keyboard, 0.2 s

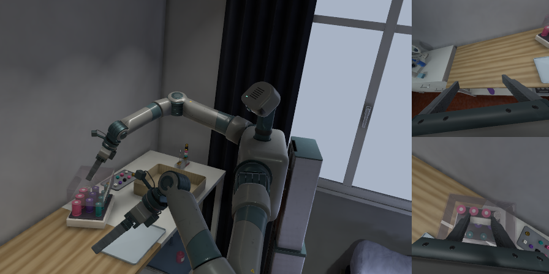R -448 842 1540, -47 88 -1, -3 0 100, 59. L -210 689 890, -68 73 -1, 21 22 95, 128. Base. Camera 1059, 4 36 93, 99 -10 0

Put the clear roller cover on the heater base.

R> a1 f26 x10
